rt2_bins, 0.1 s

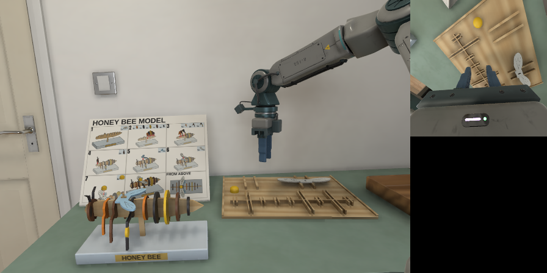R 618 78 145, -1 1 -100, 85 -53 -2, 35. Base. Camera -131 263 355, 98 0 -18, -1 -100 -4

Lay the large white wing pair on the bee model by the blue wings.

0 138 112 127 128 128 140 173 128 128 128
